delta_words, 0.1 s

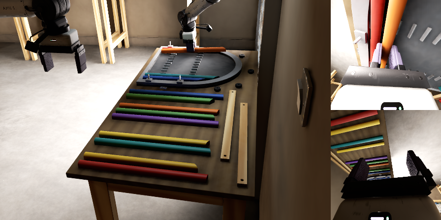R -309 371 910, 0 100 0, -97 0 24, 94. L 98 622 1690, 9 99 13, -22 15 -96, 21. Base. Camera 669, -3 50 86, 100 6 0

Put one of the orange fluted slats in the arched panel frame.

L left 4 down 2 away 1 close 21 B500500500
